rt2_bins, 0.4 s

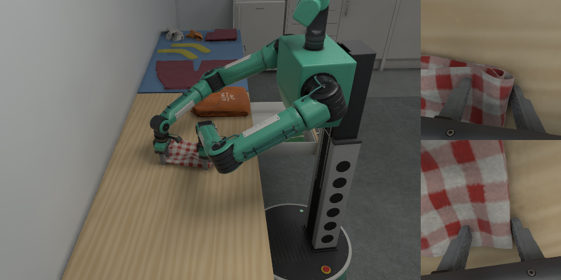R 680 -142 794, -2 -5 -100, 32 95 -5, 51. L 477 -76 795, -1 -7 -100, 31 95 -7, 51. Base. Camera 566 1330 1896, -6 -82 -57, -100 10 -3

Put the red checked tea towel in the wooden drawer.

0 127 126 129 128 128 128 169 127 126 128 129 127 128 171 128 128 128
